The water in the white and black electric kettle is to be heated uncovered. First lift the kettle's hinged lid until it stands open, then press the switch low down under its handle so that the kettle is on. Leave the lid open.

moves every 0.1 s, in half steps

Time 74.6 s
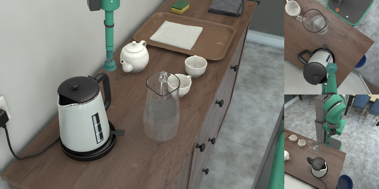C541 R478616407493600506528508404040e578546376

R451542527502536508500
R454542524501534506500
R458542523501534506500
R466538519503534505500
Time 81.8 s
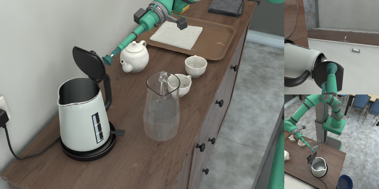C541 R475630434434533432497409459040e577563416

R523522511524512471500
R521530503524512473500
R520538497526512473500
R518544491526512471500
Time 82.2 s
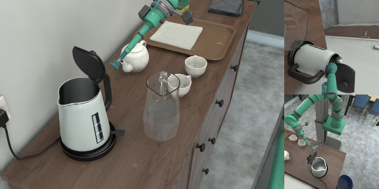C541 R479636436437554444478419446040e582555406

R515550486524512471500
R512556483524512473500
R509560477526512473500
R508566473526512473500
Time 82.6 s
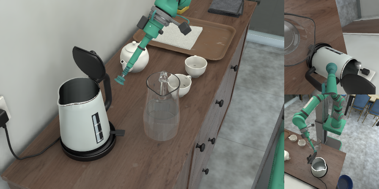C541 R482649432447577464455439435040e584551396

R507570469526512473500
R507574469526514473500
R507576469524514473500
R508576473525514475500
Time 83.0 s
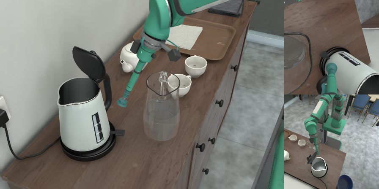C541 R484666426462591485438463431040e582550388

R506574476525514475500
R504570483523514478500
R501564489522512480500
R501550496516510483500
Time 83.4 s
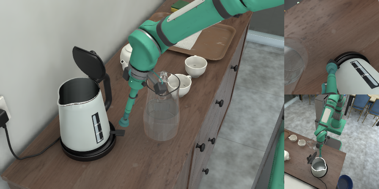C541 R485682422477597505428486432040e574553385

R498536499514508488500
R498518500
R502506500
R502498500500502500500
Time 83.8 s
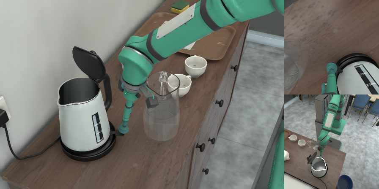C541 R484687422482598511425494434040e569555384

hold
hold
R500510502
R500522502
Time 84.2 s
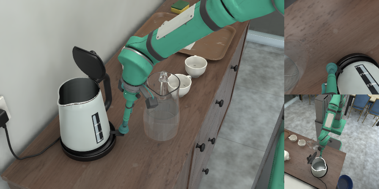C541 R484687422483598512424494435040e569555384

R499528502
R497526503
R497526503
R498522500
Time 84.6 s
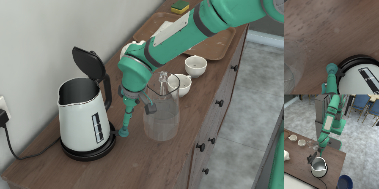C541 R484694423483598511424494435040e566558386

R496518501
R498512500
R498508500
hold
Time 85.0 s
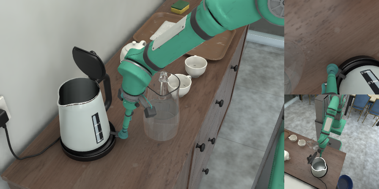C541 R484697423483598511424494435040e564559386

hold
hold
R501486498
R505468495
R510442491
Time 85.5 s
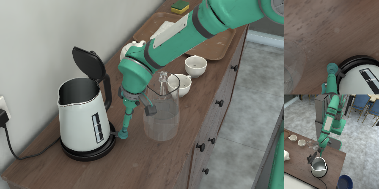C541 R484694423483598511424494435040e566558386

R514418490
R517400487
R519394485
R521390484
